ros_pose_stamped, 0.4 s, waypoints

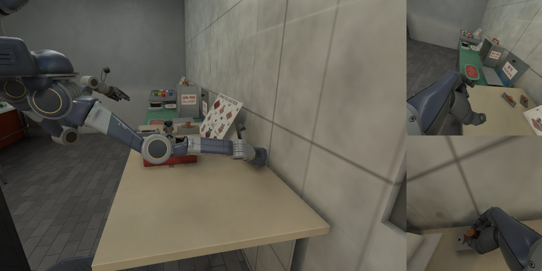R 701 -567 41, 67 46 -58, 57 -82 0, 8, tips 15 30 124, 17 62 126, 7 43 66, -10 40 59, -21 40 53. L 637 244 250, 65 -49 -58, -60 -80 0, 48, tips 14 -4 124, 15 -90 126, 6 -44 74, -10 -40 66, -21 -39 59. Base. Camera -161 -855 443, 79 52 -33, 56 -83 0
right_pose: {position: {x: 0.7013, y: -0.5670, z: 0.0409}, orientation: {x: -0.848, y: -0.263, z: -0.439, w: 0.138}}
right_gripper: {position: 0.0078}
right_thumb: {thumb_x: 0.0150, thumb_y: 0.0301, thumb_z: 0.1241}
right_index: {index_x: 0.0168, index_y: 0.0625, index_z: 0.1255}
right_middle: {middle_x: 0.0066, middle_y: 0.0434, middle_z: 0.0664}
right_ring: {ring_x: -0.0095, ring_y: 0.0399, ring_z: 0.0589}
right_little: {little_x: -0.0212, little_y: 0.0399, little_z: 0.0533}
left_pose: {position: {x: 0.6370, y: 0.2435, z: 0.2501}, orientation: {x: 0.843, y: -0.280, z: 0.437, w: 0.145}}
left_gripper: {position: 0.0480}
left_thumb: {thumb_x: 0.0145, thumb_y: -0.0037, thumb_z: 0.1245}
left_index: {index_x: 0.0147, index_y: -0.0898, index_z: 0.1257}
left_middle: {middle_x: 0.0064, middle_y: -0.0436, middle_z: 0.0739}
left_ring: {ring_x: -0.0098, ring_y: -0.0403, ring_z: 0.0662}
left_little: {little_x: -0.0214, little_y: -0.0387, little_z: 0.0594}
base: {forward: 0.0000, left: 0.0000, turn_left: 0.000}

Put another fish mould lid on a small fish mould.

right_pose: {position: {x: 0.6668, y: -0.5400, z: 0.0918}, orientation: {x: -0.848, y: -0.262, z: -0.438, w: 0.139}}
right_gripper: {position: 0.0000}
right_thumb: {thumb_x: 0.0174, thumb_y: 0.0512, thumb_z: 0.1171}
right_index: {index_x: 0.0193, index_y: 0.0409, index_z: 0.1174}
right_middle: {middle_x: 0.0066, middle_y: 0.0434, middle_z: 0.0638}
right_ring: {ring_x: -0.0095, ring_y: 0.0409, ring_z: 0.0573}
right_little: {little_x: -0.0213, little_y: 0.0412, little_z: 0.0513}
left_pose: {position: {x: 0.6364, y: 0.2436, z: 0.2506}, orientation: {x: 0.842, y: -0.280, z: 0.437, w: 0.145}}
left_thumb: {thumb_x: 0.0145, thumb_y: -0.0038, thumb_z: 0.1245}
left_index: {index_x: 0.0151, index_y: -0.0894, index_z: 0.1256}
left_middle: {middle_x: 0.0062, middle_y: -0.0437, middle_z: 0.0735}
left_ring: {ring_x: -0.0098, ring_y: -0.0403, ring_z: 0.0663}
left_little: {little_x: -0.0212, little_y: -0.0387, little_z: 0.0595}
base: {forward: 0.0000, left: 0.0001, turn_left: 0.000}
